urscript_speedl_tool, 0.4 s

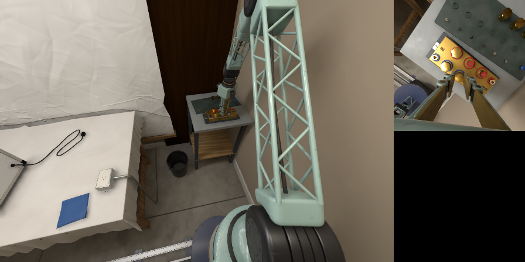R 212 770 852, 0 100 0, 74 0 67, 28. Camera 859, 0 77 64, 100 0 0

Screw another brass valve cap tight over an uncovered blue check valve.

speedl(in_tool([-0.001, -0.001, 0.000, 0.00, 0.00, 1.21]), a=5)
rq_move(228)
